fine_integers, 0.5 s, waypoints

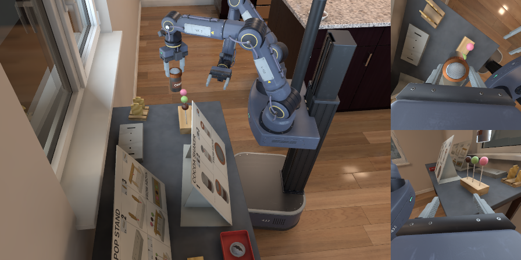R 353 -96 98, 22 96 -17, 98 -22 0, 84. L 536 112 308, 0 0 -100, -79 -61 0, 61. Base. Camera 344 1258 1058, 6 -72 -69, -100 -9 0
35317,-9594,9793,-15110,-12031,-12696,8395,53558,11239,30774,28150,-13867,-18,6119,0,0,0

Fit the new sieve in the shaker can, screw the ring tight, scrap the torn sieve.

35299,-9600,9796,-15105,-12034,-12692,8395,60748,15521,24190,30307,-8510,-13,5122,0,4,-5
